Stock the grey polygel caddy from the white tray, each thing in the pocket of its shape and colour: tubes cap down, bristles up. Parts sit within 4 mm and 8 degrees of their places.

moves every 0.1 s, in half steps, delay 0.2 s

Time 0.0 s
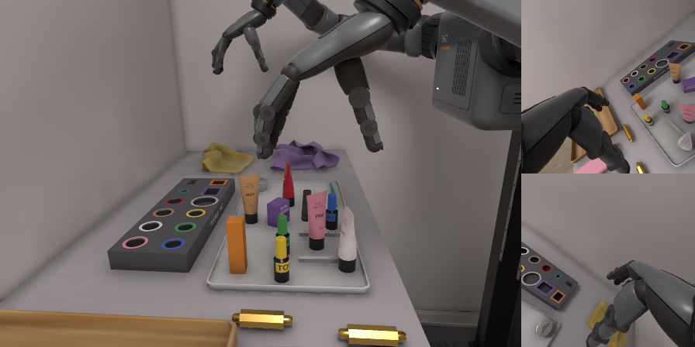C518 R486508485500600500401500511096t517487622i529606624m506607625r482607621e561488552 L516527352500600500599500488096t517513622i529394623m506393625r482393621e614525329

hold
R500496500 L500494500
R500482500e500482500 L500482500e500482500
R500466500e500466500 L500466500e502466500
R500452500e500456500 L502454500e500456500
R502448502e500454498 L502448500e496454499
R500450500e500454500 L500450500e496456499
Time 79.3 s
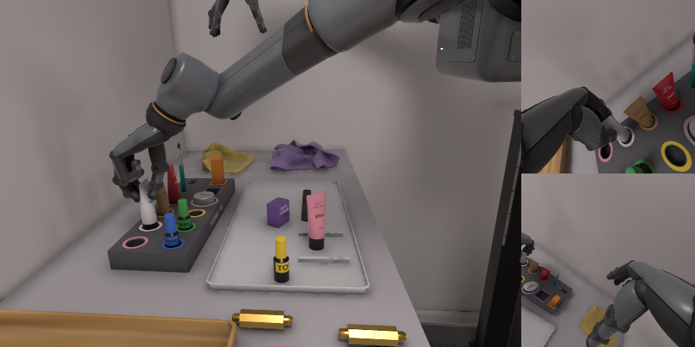C518 R486485485500600500401500511096t517487622i529606623m506607625r482607621e560465551 L445560405498600499599501485009t517465623i525439624m506441624r486458556e544482358

L500510500500500498500t501492498i500504499m500504498
L500512500t500497500i500501500m500501500
L500508500t500501500i500499500m500499500
Lt500501500i500499500m500499500
L502500500t500502500i500498500m500498500
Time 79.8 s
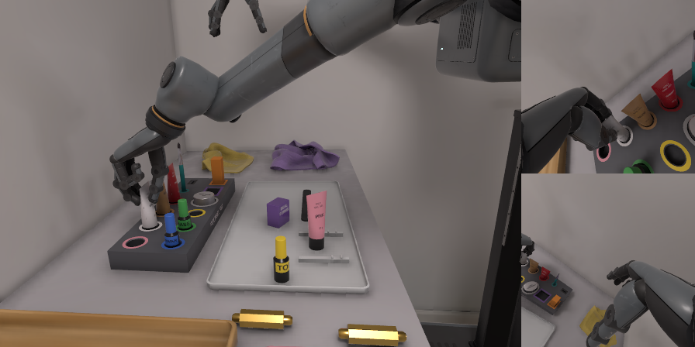C518 R486485485500600500401500511096t517487622i529606623m506607625r482607621e560465551 L444561405499600499599501485010t517466624i525439625m506441625r486458556e544483359

L502486500t500502500i500497500m500497500
L502468500t500503500i500497500m500497500
L502446500500502500500m500496500r500501503
L510438497502504500500t500502500r500501505
L533454492508510497500t500503500i500498500m500497500r500500506
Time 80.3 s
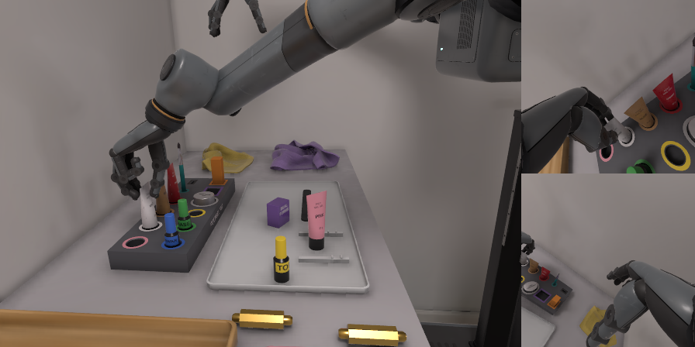C518 R486485485500600500401500511096t517487622i529606623m506607625r482607621e560465551 L445557405499600498599501485017t517470624i525435625m506437625r486458556e544482358

L558478482511518494500r500501506
L581492475515526494500r500501505
Re500500500 L597498471518534496500r500501504e566462435
L607500471516538498500
L609500473512536500500
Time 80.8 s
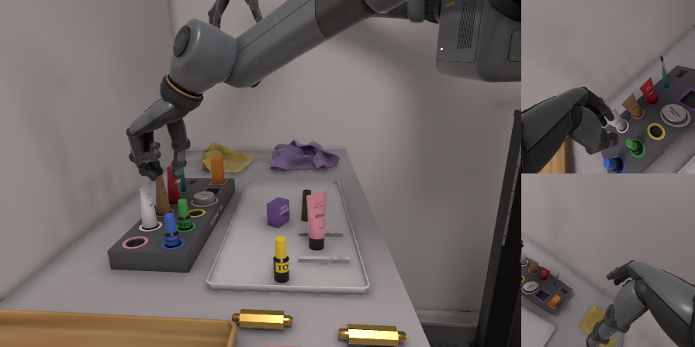C518 R486485485500600500401500511096t517487622i529606623m506607625r482607621e560465551 L459549401502600507595500470023t517473624i525433625m506434625r487460565e553474347

L612502479508536503500
L611500483505538505500
L611502487499538506500
L612500491495538507500
L613500497491538505500
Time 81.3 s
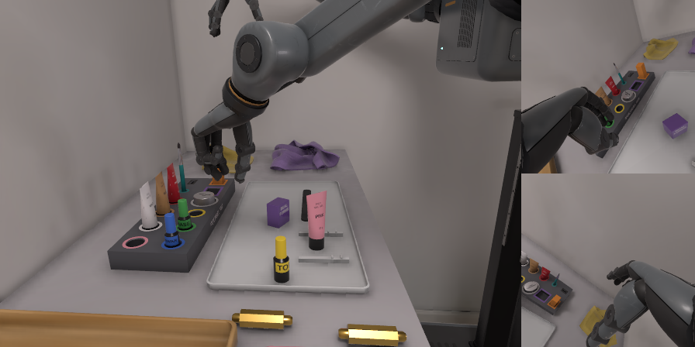C518 R486485485500600500401500511096t517487622i529606623m506607625r482607621e560465551 L487548395502599514580507440023t517473624i525433625m506434625r487460567e573464333

L609500501489538506500
L602502505486536504500
L583506505486532502500
L555516505490520499500
L529526502496510499500
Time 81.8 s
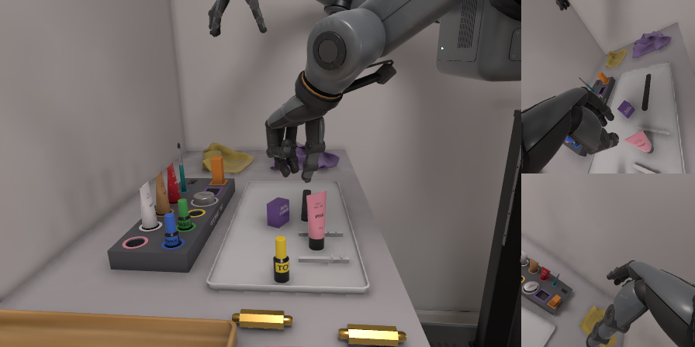C518 R486485485500600500401500511096t517487622i529606623m506607625r482607621e560465551 L515548394499600503555503417023t517473624i525433625m506434625r487460567e590455329

L510520501
L502508500
hold
hold
L500512500500498500500
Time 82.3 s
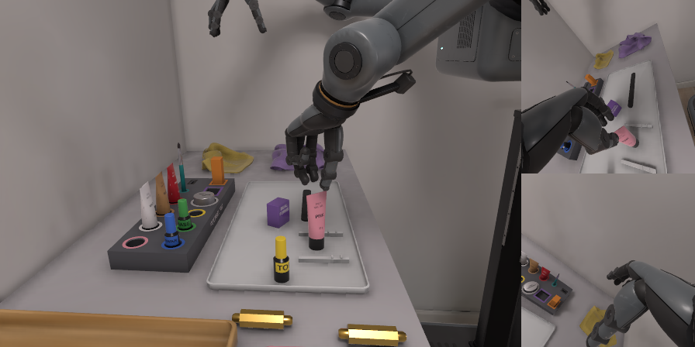C518 R486485485500600500401500511096t517487622i529606623m506607625r482607621e560465551 L520552395499600500549501413023t517473624i525433625m506434625r487460567e591455329

L498526498500494500500t500497500i500502500m500503500
L498538498t500495500i500505500m500505500
L498546498t500495500m500505500
L500542500t500495500i500505500m500506500
L500532500t500495500i500505500m500506500
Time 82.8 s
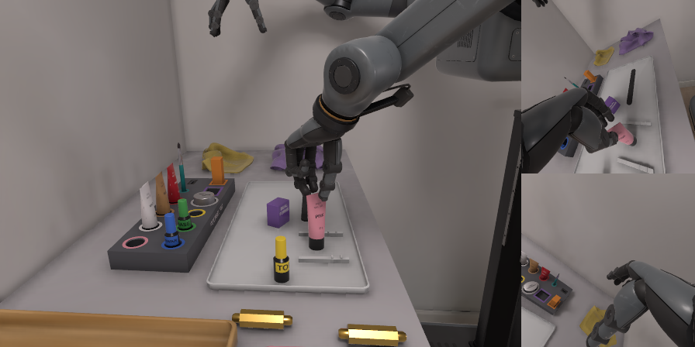C518 R486485485500600500401500511096t517487622i529606623m506607625r482607621e560465551 L520558394499600500551500414016t517469624i525436625m506437625r487460567e589457329

L500518500t500495500i500505500m500506500
Lt500500499m500501500
L502502500t501494498i500501499m500502498
Lt501489497i500503499m500504498r500500497
Lt502486496i500504498m500505497
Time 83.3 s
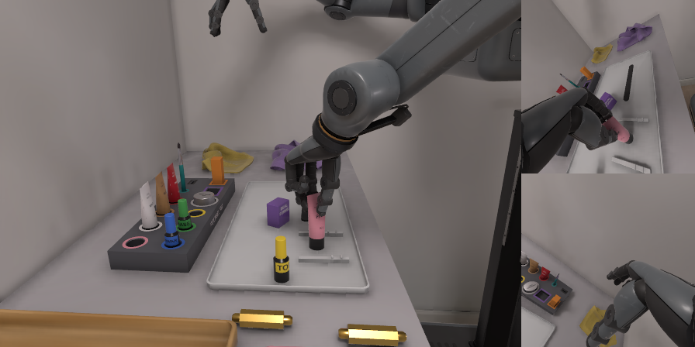C518 R486485485500600500401500511096t517487622i529606623m506607625r482607621e560465551 L520563395499600500551501414010t516468624i525441625m506442625r487460567e586461329

Lr500500497
L500498500t501488496i500506498r500500497
L500486500r500500497
L494468501498498500500t501489497m500506498r500500497
L471450498498490500500
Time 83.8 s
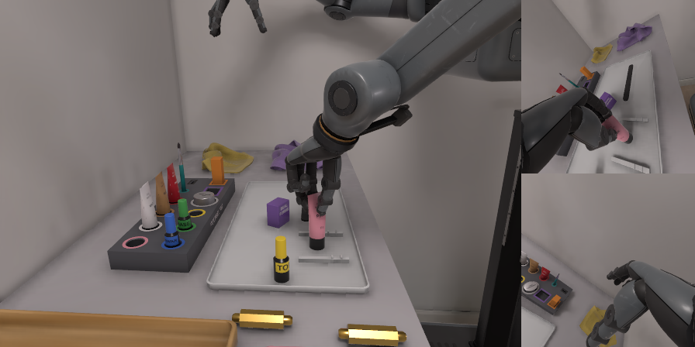C518 R486485485500600500401500511096t517487622i529606623m506607625r482607621e560465551 L520563394499600500551500414008t517465623i525440625m506442624r487460562e586461329

L445442497500482500500r500499497
L421448497502474500500
L407456496502468500500
L398462495500466500500r500499498e459510510
L396466494500466500500
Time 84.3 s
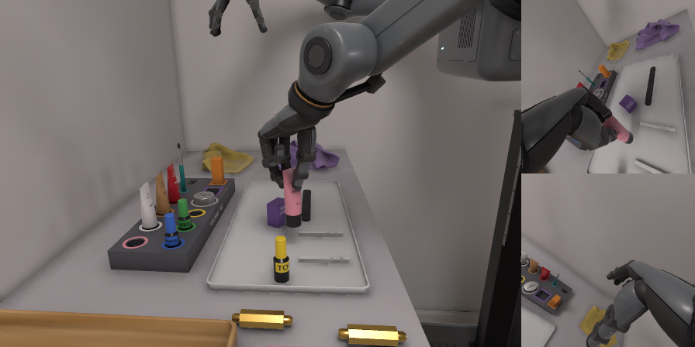C518 R486485485500600500401500511096t517487622i529606623m506607625r482607621e560465551 L507551394499600500564501423008t516466624i525440625m506442625r487459558e586459329

L394468494500466502500
L396472494500464502500
L396470494500464502500
L396472494500464500500
L397478496500466500500
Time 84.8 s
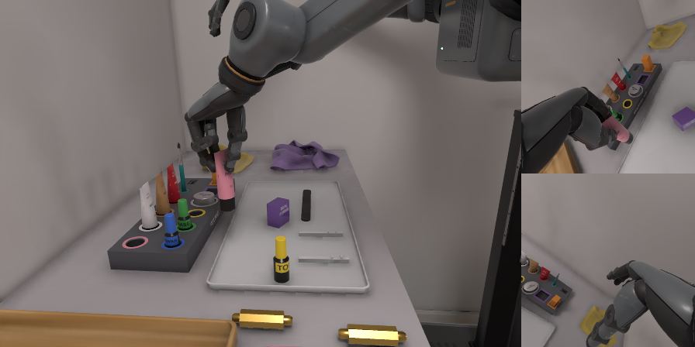C518 R486485485500600500401500511096t517487622i529606623m506607625r482607621e560465551 L479542392500600501585500448008t516466624i525440625m506442625r487458557e573463333

L397486496500466502500
L404506495498468502500e438526547
L415524495498470502500e442528548
L437546496500478502500
L459564497500486502500
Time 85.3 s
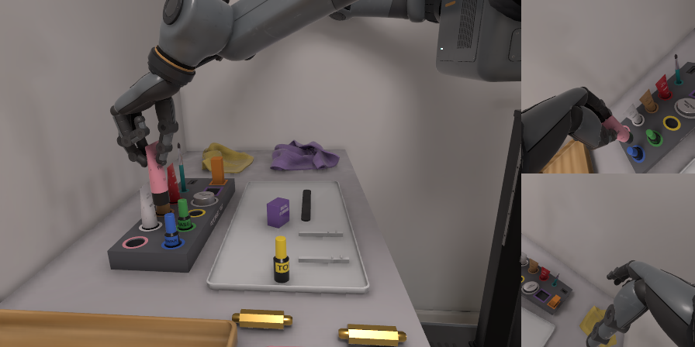C518 R486485485500600500401500511096t517487622i529606623m506607625r482607621e560465551 L453540391500600501597500476008t516466624i525440625m506442625r487458557e557470343

L481562496
L496546499
L502526500
hold
hold
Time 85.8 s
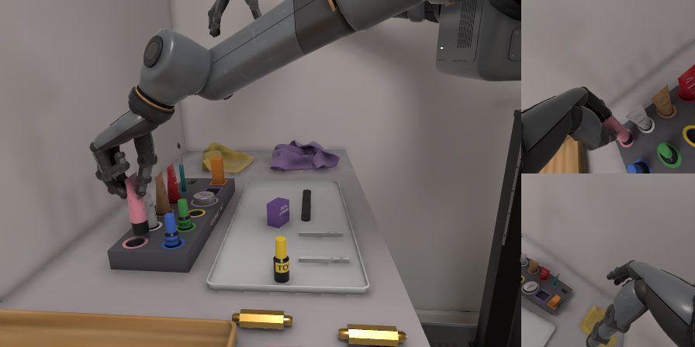C518 R486485485500600500401500511096t517487622i529606623m506607625r482607621e560465551 L445553391500600502599501485008t516466624i525440625m506442625r487458557e549479351

hold
hold
L493508493
L488514487500498502500
L489516491
L491514495
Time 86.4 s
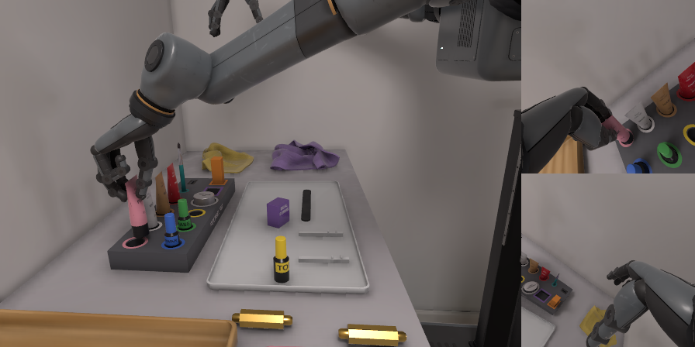C518 R486485485500600500401500511096t517487622i529606623m506607625r482607621e560465551 L444554390499600501599501485008t516466624i525440625m506442625r487458556e549480351

L496516499
L500520500
L500514500
hold
hold
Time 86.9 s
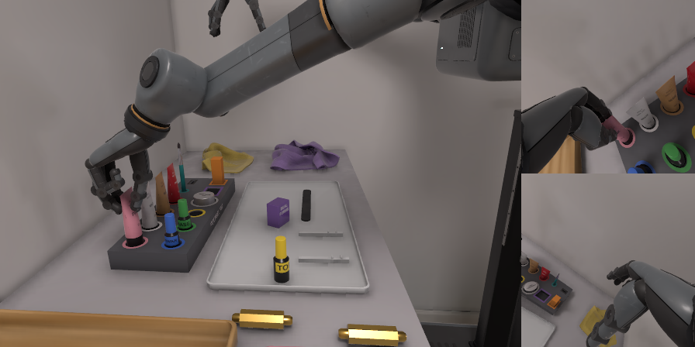C518 R486485485500600500401500511096t517487622i529606623m506607625r482607621e560465551 L443559389499600502599502486008t516466624i525440625m506442625r487458556e548483353

hold
L502502502
L502508502498500500500t501491497i500504498m500504498r500499500
L502510502t500497499i500501499m500501499r500499500
L500506500t500501500i500499500m500499500r500501500
L500502500t500501500i500499500m500499500r500501500
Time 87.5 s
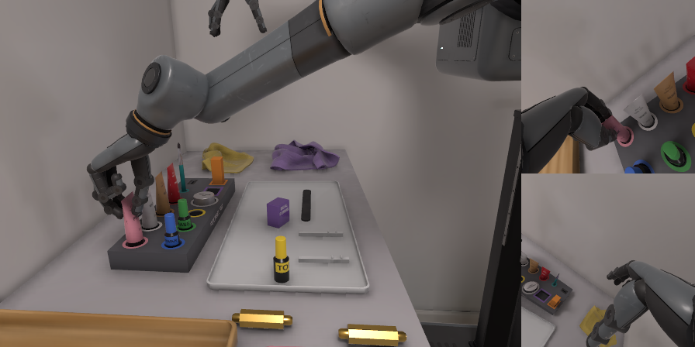C518 R486485485500600500401500511096t517487622i529606623m506607625r482607621e560465551 L443561389498600501599502486009t516466624i525440624m506442625r486457556e548484354

L500498500t500502500i500498500m500498500
L502484500t500502500i500497500m500498500
L500466500t500505500i500496500m500494500r500500502
L500454500t500503500m500496500r500501505e503468492
L506454499i500499500r500501507e503466490
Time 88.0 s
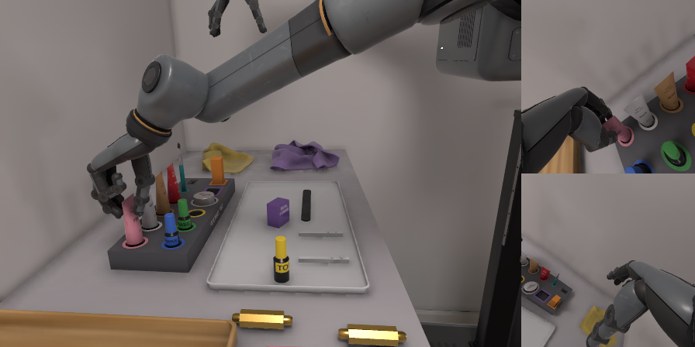C518 R486485485500600500401500511096t517487622i529606623m506607625r482607621e560465551 L443559389498600501599502486014t516469624i525437624m506439625r487458557e548484353

L526464495500504498500r500501506e519472475
L549482487500506498500t501502500i500498500m500498500r500501505
L573494476500508500500t501504500i500496500m500495500
L593504471500510500500r500500502
L603508470500512498500t500503500
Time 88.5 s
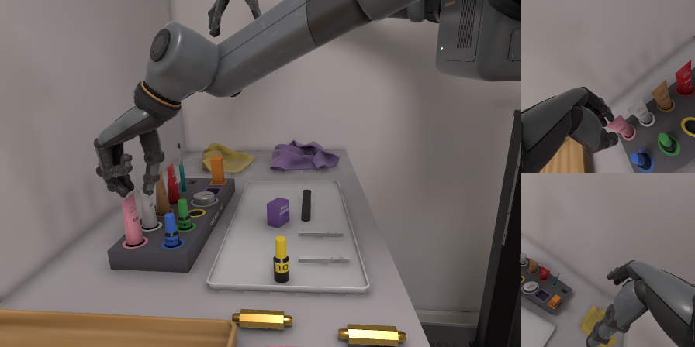C518 R486485485500600500401500511096t517487622i529606623m506607625r482607621e560465551 L450550387499600500598501483021t517472624i525434624m506434625r487460565e552476348

L607512471500512498500
L607514471502512498500
L607516469502512498500
L605516470500512498500
L601518470500512498500
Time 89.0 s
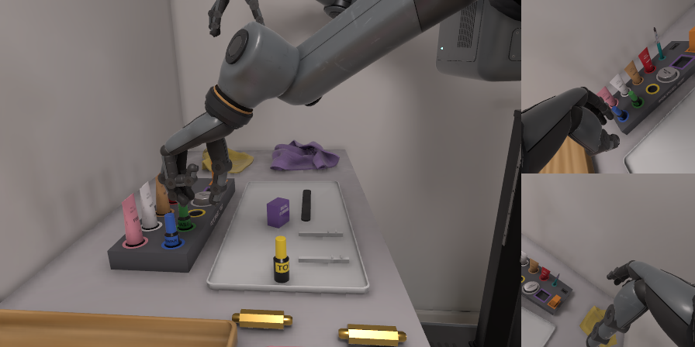C518 R486485485500600500401500511096t517487622i529606623m506607625r482607621e560465551 L477552379499600500596501472028t517476624i526431624m506430625r487460566e572469333

L593520473500512498500
L582522477500510498500
L556524484500506498500
L531522492502504498500
L514516496
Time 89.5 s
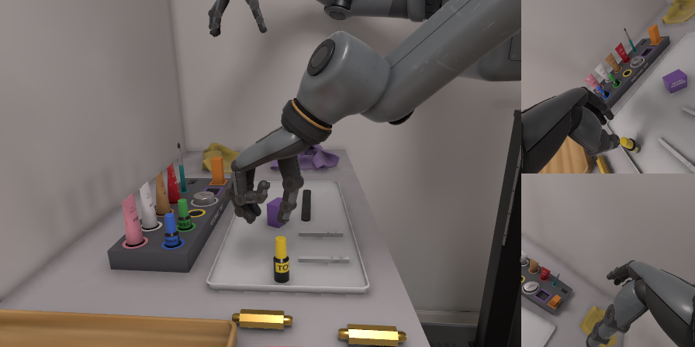C518 R486485485500600500401500511096t517487622i529606623m506607625r482607621e560465551 L501557372499600499593501463028t517476624i526431624m506430625r487460566e589460328

hold
L500502502500500500500
hold
hold
L500508498
